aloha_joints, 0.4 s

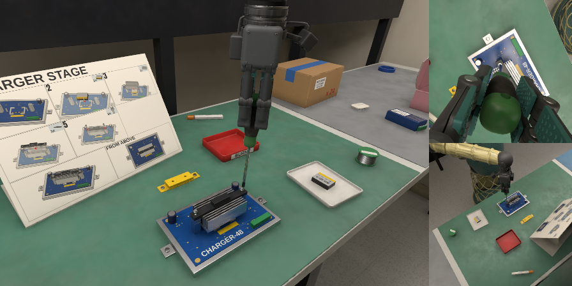R joints 142 26 58 89 -45 -88 -7, 720 -76 244, 0 1 -100, -83 56 1, 31. Torso joints 470. Base. Camera 341 162 440, 79 -34 -51, -38 -92 3
[2.471, 0.454, 1.006, 1.555, -0.783, -1.535, -0.128, 0.28, 0.470, 0.000, 0.000, 0.000]

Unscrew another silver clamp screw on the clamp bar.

[2.593, 0.371, 0.817, 1.568, -0.640, -1.434, 0.691, 0.00, 0.470, 0.000, 0.000, 0.000]
